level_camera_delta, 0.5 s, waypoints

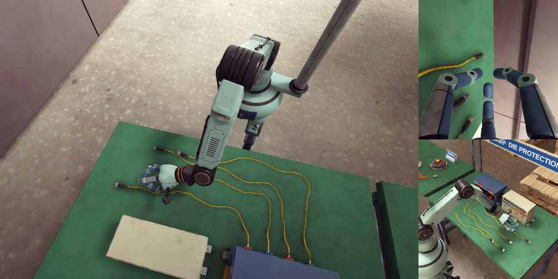R -216 772 252, -91 42 1, -33 -73 60, 22, tips 0 -19 147, 16 9 146, -17 10 147. Base. Camera 867, 3 87 49, 100 -4 0

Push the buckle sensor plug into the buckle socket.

R452544491454541488501t500500500i500500500m500500500
